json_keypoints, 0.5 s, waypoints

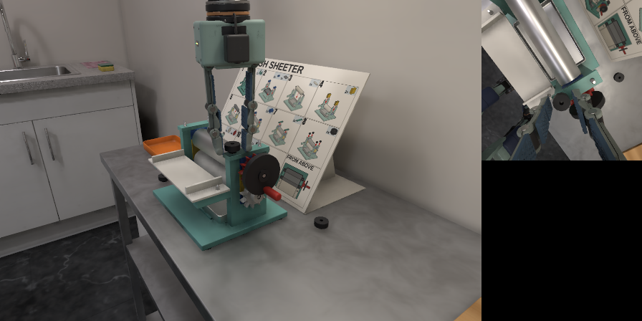R 452 62 983, 0 -1 -100, 96 -28 0, 36. Base. Camera 186 -389 1171, 49 78 -40, 84 -54 -2
{"arm": {"points": [452.3, 62.4, 1102.9, 425.7, 69.4, 982.8, 479.1, 53.9, 983.0]}, "base": [0.0, 0.0, 0.000]}

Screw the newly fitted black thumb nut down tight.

{"arm": {"points": [452.1, 62.2, 1103.3, 433.1, 41.4, 983.3, 471.3, 81.8, 983.2]}, "base": [0.0, 0.1, 0.000]}
